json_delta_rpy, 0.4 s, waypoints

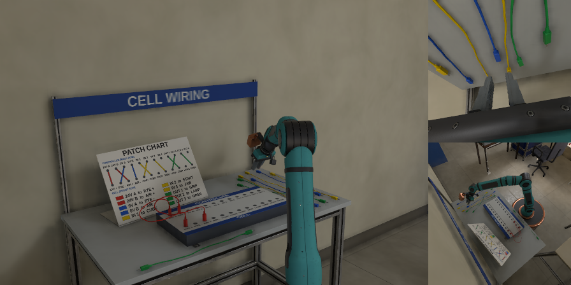R 787 -443 81, 57 -1 -82, 2 100 0, 23. Camera -681 878 694, 79 -57 -24, -59 -81 -2

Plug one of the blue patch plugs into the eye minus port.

{"arm": {"position": {"x": 8.0, "y": 1.7, "z": -64.2}, "rotation": {"roll": -0.6, "pitch": -18.8, "yaw": 0.4}}}
